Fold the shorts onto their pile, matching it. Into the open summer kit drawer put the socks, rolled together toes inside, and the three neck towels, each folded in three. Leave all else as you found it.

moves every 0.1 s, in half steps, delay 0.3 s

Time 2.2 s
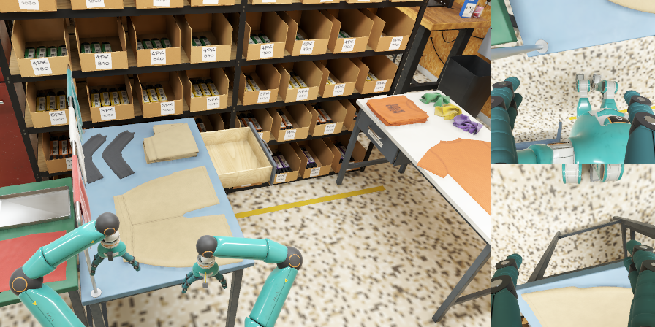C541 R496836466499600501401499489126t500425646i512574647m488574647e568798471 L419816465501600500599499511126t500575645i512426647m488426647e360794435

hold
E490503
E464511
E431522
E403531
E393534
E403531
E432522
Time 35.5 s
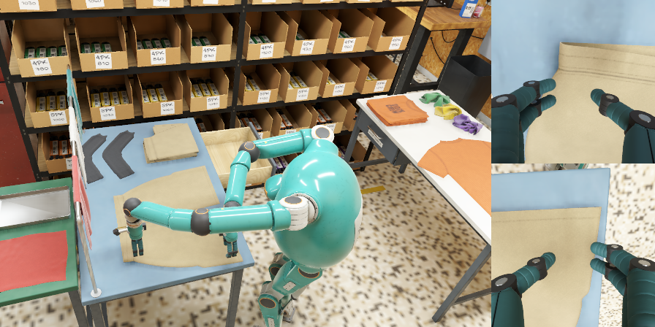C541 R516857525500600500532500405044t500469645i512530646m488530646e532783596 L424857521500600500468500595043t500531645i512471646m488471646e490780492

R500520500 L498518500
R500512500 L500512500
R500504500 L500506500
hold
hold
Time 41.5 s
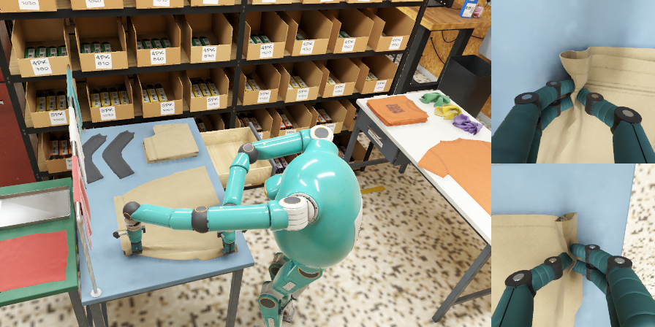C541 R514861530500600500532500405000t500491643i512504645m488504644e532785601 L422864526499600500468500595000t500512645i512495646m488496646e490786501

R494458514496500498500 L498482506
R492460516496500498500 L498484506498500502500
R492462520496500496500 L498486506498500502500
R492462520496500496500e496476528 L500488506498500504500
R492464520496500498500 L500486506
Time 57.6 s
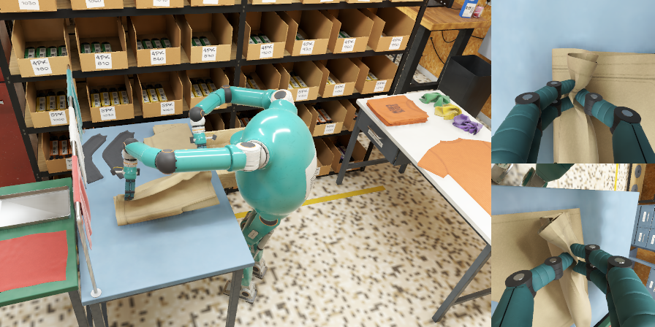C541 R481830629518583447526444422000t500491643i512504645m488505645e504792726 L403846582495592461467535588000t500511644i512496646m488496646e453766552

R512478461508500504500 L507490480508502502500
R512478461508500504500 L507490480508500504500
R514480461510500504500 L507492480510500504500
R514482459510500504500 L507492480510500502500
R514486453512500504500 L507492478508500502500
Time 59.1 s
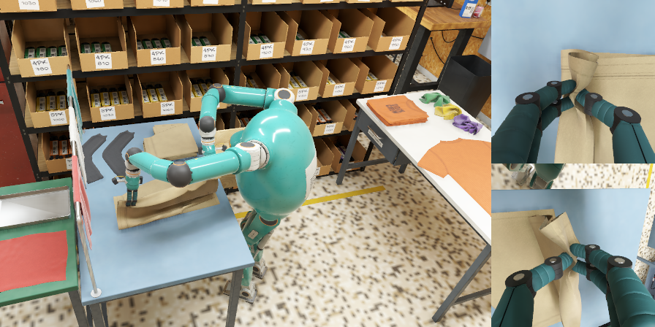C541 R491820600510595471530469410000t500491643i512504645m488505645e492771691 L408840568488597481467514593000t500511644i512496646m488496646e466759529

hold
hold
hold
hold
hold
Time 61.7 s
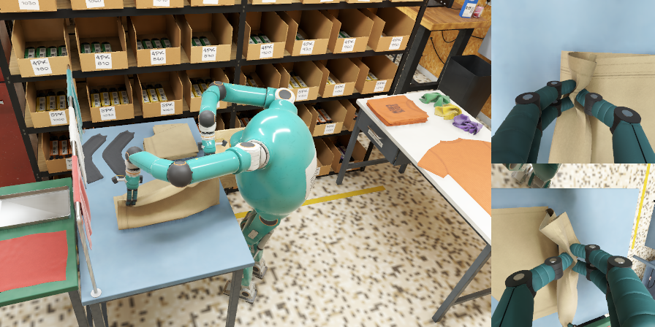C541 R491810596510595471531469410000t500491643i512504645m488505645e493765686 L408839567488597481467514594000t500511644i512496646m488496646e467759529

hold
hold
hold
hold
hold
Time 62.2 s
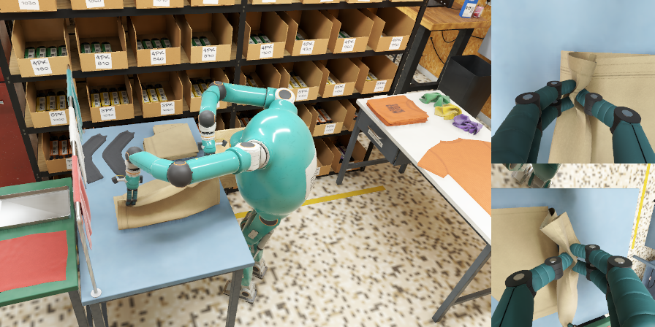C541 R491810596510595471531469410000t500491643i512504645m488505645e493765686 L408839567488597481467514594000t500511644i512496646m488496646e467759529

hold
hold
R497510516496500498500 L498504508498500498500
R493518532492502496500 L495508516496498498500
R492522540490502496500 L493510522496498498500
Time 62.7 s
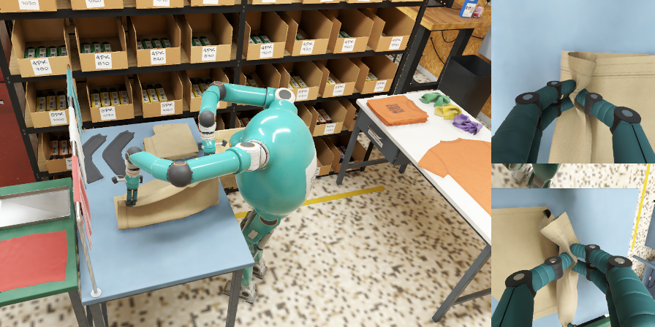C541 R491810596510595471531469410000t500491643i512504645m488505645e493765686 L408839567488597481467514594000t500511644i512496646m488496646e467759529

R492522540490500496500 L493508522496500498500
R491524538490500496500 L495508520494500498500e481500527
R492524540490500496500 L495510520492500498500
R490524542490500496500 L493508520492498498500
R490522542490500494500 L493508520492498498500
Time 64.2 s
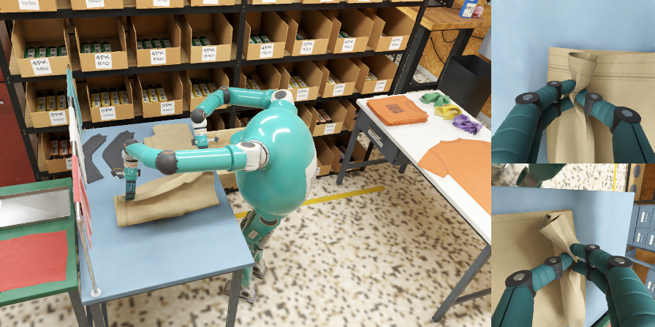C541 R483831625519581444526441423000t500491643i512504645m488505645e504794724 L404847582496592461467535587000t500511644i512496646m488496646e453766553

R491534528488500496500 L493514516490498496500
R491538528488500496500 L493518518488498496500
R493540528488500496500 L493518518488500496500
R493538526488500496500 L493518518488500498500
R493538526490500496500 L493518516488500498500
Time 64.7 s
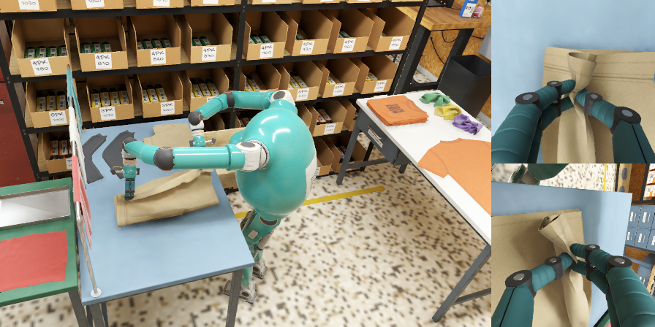C541 R481840633522574436524433430000t500491643i512504646m488505645e511804731 L402851587499588453467544584000t500511644i512496646m488496646e449770563

R493538526490500494500 L493518516488498496500
R493536522490500494500 L493520514488498494500
R495536516490500496500 L494520512490500494500
R497534514490500498500 L494520512490500494500
R497534514490500496500e516520501 L494518510488498494500
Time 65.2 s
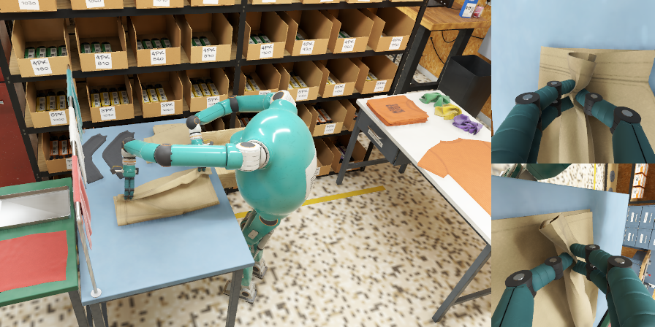C541 R479849639524567430521425437000t500491643i512504646m488505645e517811733 L401855591502583445468553578000t500511644i512496646m488496646e448775573

R497534514490500496500 L494520512488498494500
R497532514490500496500 L494518510490498496500
R498518508 L498512506494500498500
R500506504 L500504502
R500500500
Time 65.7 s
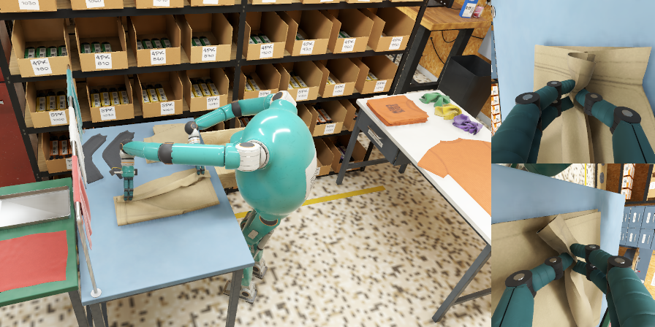C541 R478859643527558423518418445000t500491643i512504646m488505645e522819733 L400861594508576436470563572000t500510644i512496646m488496646e449786590

hold
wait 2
R500498500i500483491m500486493 Lt500478488m500517491
R500496502t500511494i500491495m500493496 L498498500t500486493i500510494m500508495
R500494502t500496500i500507499m500507500 L498496500t500501499i500494499m500493500
Rt500487503i500516501m500515502 L500496502500500498500t500511501i500484500m500484501
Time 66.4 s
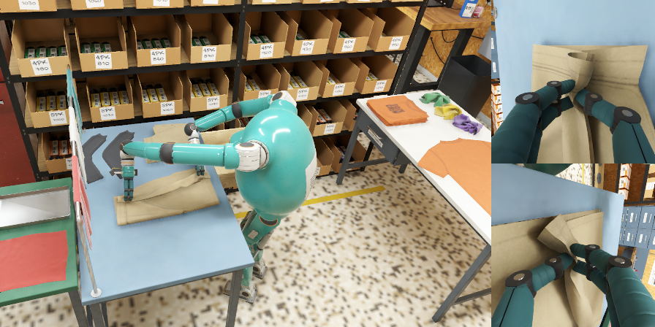C541 R478860644527557423518418446000t500491643i512504646m488505645e522820733 L400862594508576435471564571000t500510644i512496646m488496646e450787591

R500496502t500485503i500517501m500516502 Lt500513501i500483500m500483501
R498496502m500513502 L500498502t500513502i500485501m500485501
R498494502t500495501i500506501m500506501 Lt500505501i500494501m500493501
Rt500499500i500501500 L500498502i500499500m500498500
R500498500t500501500 Lt500499500m500501500
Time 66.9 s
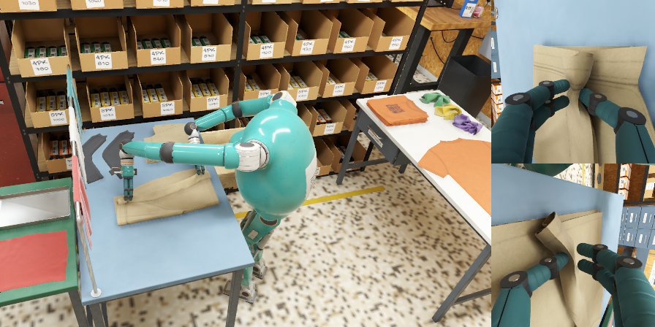C541 R478859644527557423518418446021t500480645i512518646m488518646e522819733 L399861594509576435471564571021t500520645i512482646m488482646e450787592

Rm500499500 Lt500499500
hold
Lt500499500
hold
R500500502 L500500502
R496500512502500502500 L496498510502500504500
R493500522506502502500 L495498518504500506500
R491500528506502504500 L493498522506502506500
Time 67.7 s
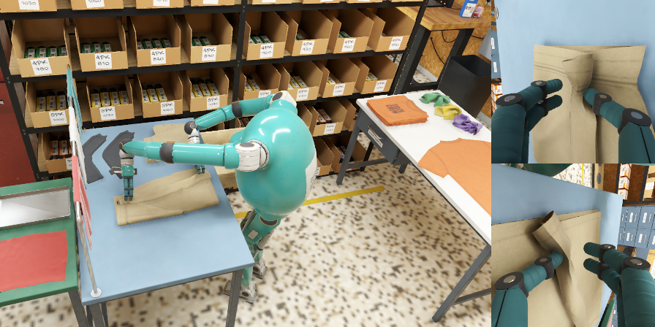C541 R478858644527557423518418446026t500478646i512521647m488521647e522819733 L399861595509576435471564571026t500522646i512479646m488479647e450787592

R491502528506500504500 L495498522506502504500
R489502528508500504500 L495496522504502504500
R489500526508500502500 L493496522504502506500
R491500528510500502500 L493496522508502508500
R491498528510500504500 L495496520514502507500
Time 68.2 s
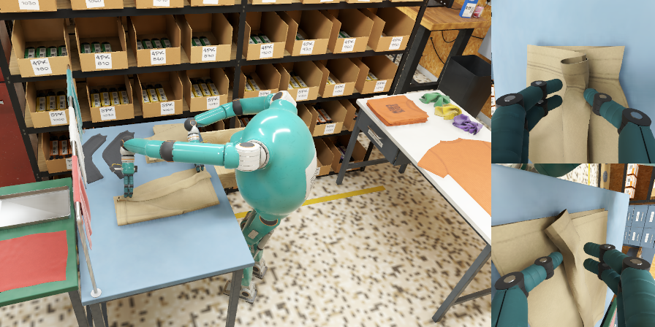C541 R475858651524562426520422441026t500478646i512521647m488521647e523816736 L398860600505579438469560574026t500522646i512479646m488479647e450786594

R491498528512500506500 L497494520516502507500
R491498526512500506500 L497494520516502507500
R489498528512500504500 L497494522514502507500
R489496528512500504500 L497492520514502507500
R489486522514500505500 L501484514516502507500
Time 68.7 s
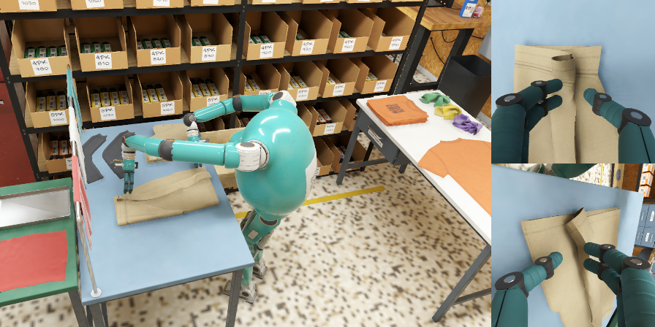C541 R473858658522570432522428434026t500478646i512521647m488521647e522813739 L397859606499585447467550580026t500522646i512479646m488479647e449783591

R489474514518500505500e484460509 L502474508518502505500
R488470510518500505500 L506470506518502505500
R488470512518498507500 L506472506516502505500
R488470512518498507500 L506472506516502505500
R486470513520500505500 L506472506516502503500
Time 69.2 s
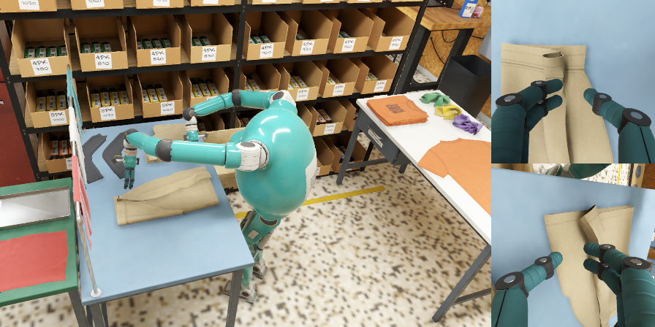C541 R470854664519579442525439425026t500478646i512521647m488521647e520806741 L396854610492591460466535587026t500522646i512479646m488479647e448776582

R488472512520500505500 L506472504516502503500
R488474510518500505500 L504474504516502505500
R492482506510500504500 L502484504510500504500
hold
R500500502 L500500502
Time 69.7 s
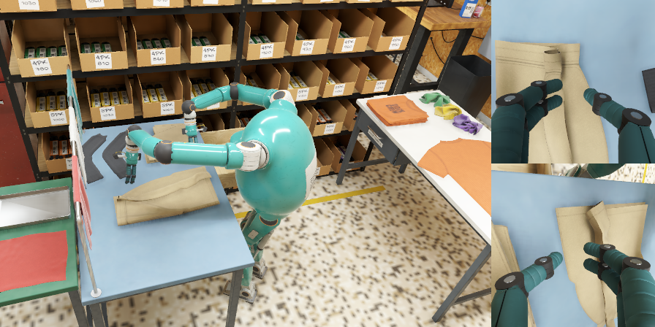C541 R466846668514590458529456415026t500478646i512521647m488521647e515795741 L398846612486596476466518592026t500522646i512479646m488479647e449768568

hold
R500498498500502500500t500496500i500504500m500504500 L502500500500502500500t500504500i500496500m500496500
R502500488504510498500t500488500i500512500m500513500 L508502496502514496500t500513500i500488500m500488500
R503502478510520498500t500480500i500520500m500521500 L516502493502524492500t500520500i500480500m500479500
R505504472512524498500t500476500i500524500m500524500 L520502493502530492500t500523500i500476500m500476500
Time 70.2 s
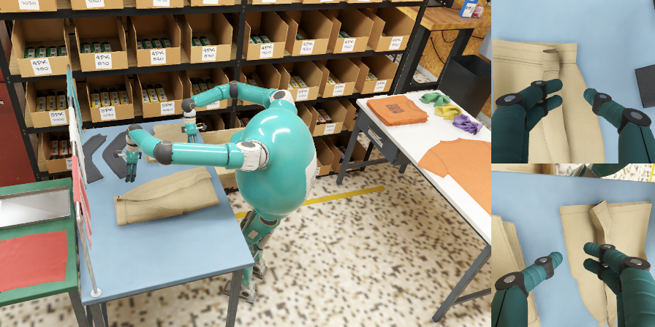C541 R466845669513590460529457414027t500478646i512522647m488521647e515794741 L398845613486596477467517593027t500523646i512478646m488479647e449768568

R505504472512524496500 L520504495502532492500
R503502474510524496500 L520504495502532492500i500490500
R503502474510524496500 L520504493502530492500
R503502474512524496500t500499500i500501500 L520504493502530492500
R505502474512524496500e481486479 L520504493502530492500
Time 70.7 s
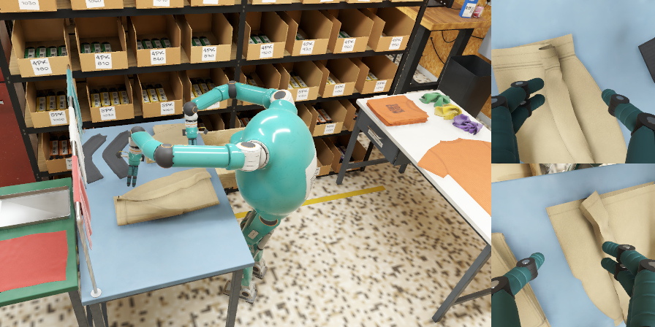C541 R467846662509594466509465407078t500452646i512547647m488547647e512792738 L403846611487598482494517598077t500548646i512453647m488453647e450767561

R503502474512526498500e481484479 L520502495502530492500
R503504474512526496500 L518502495502530492500
R503502474512524496500 L520504495502530492500e505492484
R503502474510524496500 L520502493502530492500
R503502472510524498500 L520502493502532490500
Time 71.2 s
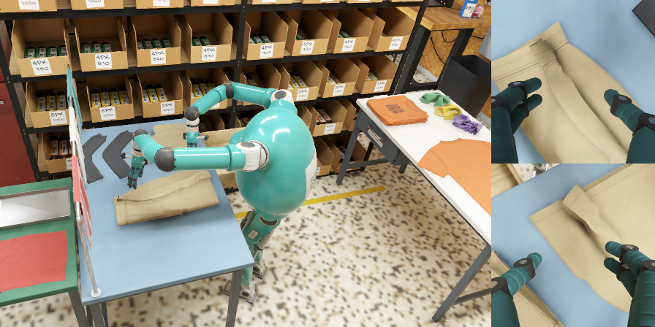C541 R467847656505596474487475404080t500451646i512548647m488548647e508790733 L408847610489598487520515597079t500549646i512453647m488452647e451767557

R503502472512524498500 L518504495502532490500
R503504474512524496500 L518504495502530492500
R503504474512524496500 L520504495504530492500
R503510474510524498500 L520510495504530494500
R503516476508524500500 L520516493502530494500
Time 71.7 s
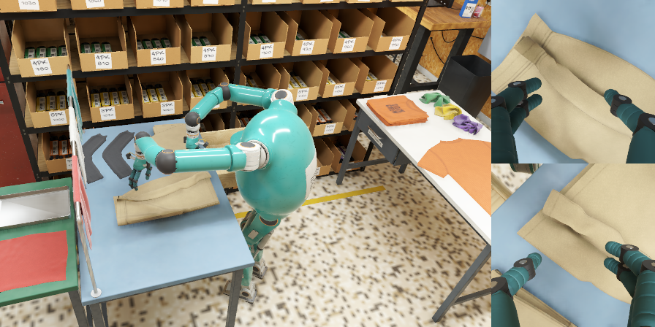C541 R468847649504598483465486407080t500451646i512548647m488548647e502788725 L413847608493599491548511587079t500549646i512453647m488452647e453766552

R501520478508526500500 L520520495502532494500
R501520478508526502500 L518522497504532496500
R501522476508526502500 L518524495504532496500
R501524476508526502500 L518524493504532496500
R501522476506526502500 L518522495504530496500
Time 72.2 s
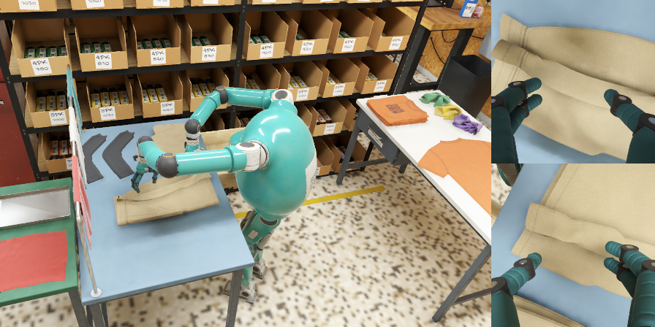C541 R469852642502600491442494419080t500451646i512548647m488548647e498789715 L419852607496600496574506567079t500549646i512453647m488452647e454768548

R503522476506526502500 L518522495502530496500
R503524478508526500500 L520522497502532496500
R501522478508524500500 L520522495504530496500
R499512486504514502500 L510514498502518498500
hold
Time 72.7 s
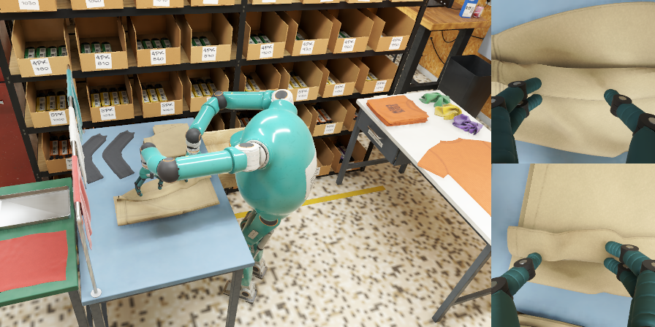C541 R469858635500600498424499435080t500451646i512548647m488548647e496792706 L424858606499600499590501543079t500549646i512453647m488452647e455770545

R500500500500500500500
hold
hold
R500500500
R500502500 L500502498
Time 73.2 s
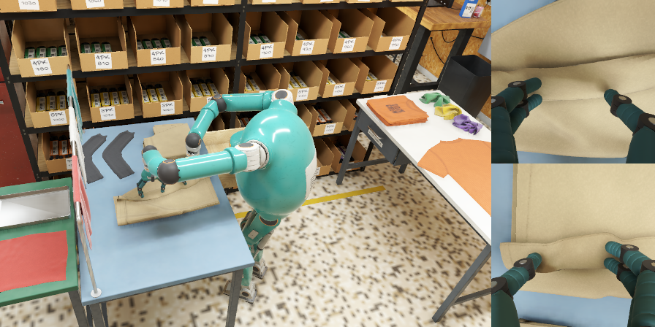C541 R469860634500600500420500440080t500451646i512548647m488548647e496793703 L425860606500600500594500535079t500549646i512453647m488452647e455771544

R500508500 L502508496
R502514498 L502514494
R502518498 L502516494
R500516498 L502514496502500498500
L502510498
R500502500 L500504500500500500500
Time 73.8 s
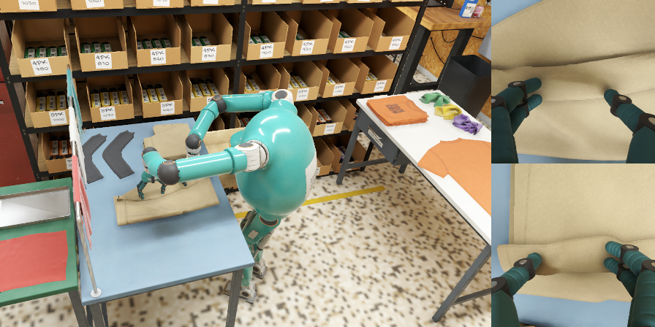C541 R469862633500600500420500440080t500451646i512548647m488548647e496794702 L425862605500600500594500535079t500549646i512453647m488452647e456772544

L500500500
hold
hold
hold
R500502500
L500502500
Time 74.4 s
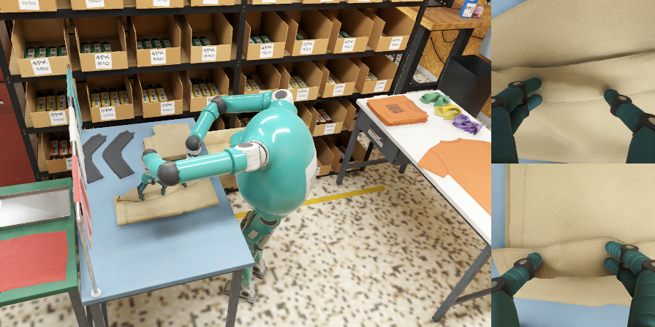C541 R469863633500600500420500440080t500451646i512548647m488548647e496795702 L426863604501600500594499535079t500549646i512453647m488452647e456773544

hold
hold
R500502500
L500502500
hold
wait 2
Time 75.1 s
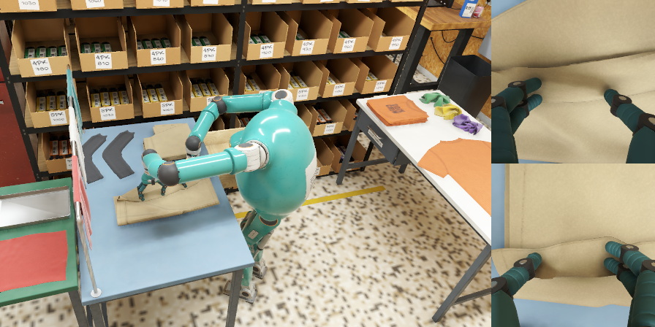C541 R469864633500600500420500440080t500451646i512548647m488548647e496795702 L426863604500600500594500535079t500549646i512453647m488452647e456773544

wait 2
R500502500
R500504502 L500502502
R498506504 L498504506500500502500
R494504510 L494502510
R491502516 L493500516
R489502518500502500500 L491500520
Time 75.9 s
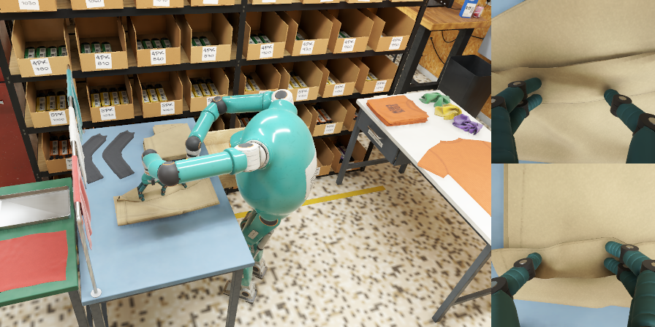C541 R469864633500600500420500440080t500451646i512548647m488548647e496795702 L425864605500600500593500535079t500549646i512453647m488452647e455773544

R489502518 L489502518
R489500518 L489500518
R489500518500502500500 L489500518
R489502518 L489500518i500499500
R489502518500502500500 L489500520
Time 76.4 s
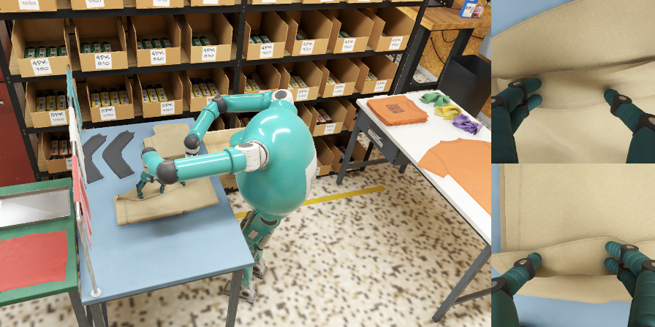C541 R467865638500600500419500441080t500451646i512548647m488548647e497795705 L423864609500600500594500535079t500549646i512453647m488452647e454775548

R489500518t500500499m500499499 L489500518t500501499
R489500518500502500500 L491500518
R489502518 L491500518
R491502516500502500500 L491500518
R494500510 L494502510
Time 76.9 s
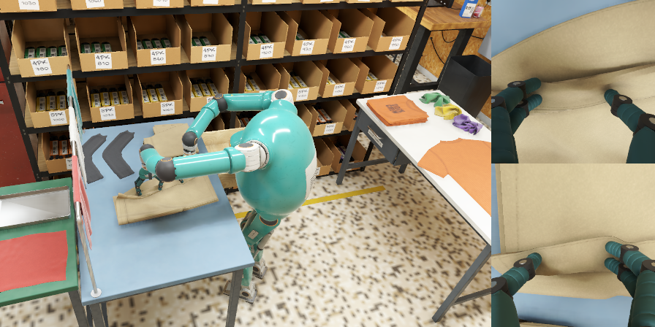C541 R464864643500600500419500442080t500451645i512548647m488548646e498795709 L420864615500600500594500535080t500549645i512452647m488452647e452776553

Rt500500501
Rm500500501
L500500500t500500501
R500502502 L498500502
R496500508500502498500 L496500508
R493500514 L492500512
R489500516500504500500 L491500516
